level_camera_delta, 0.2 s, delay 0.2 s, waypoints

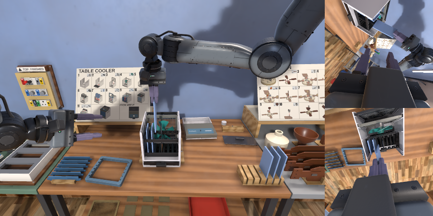R -40 290 670, 1 100 8, 100 0 -4, 4. L -207 286 468, 69 35 63, 6 -90 43, 44. Base. Camera 608, -1 44 90, 100 3 0

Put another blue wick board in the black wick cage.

R504540524498499501496 L500501499500499500500 B500500500
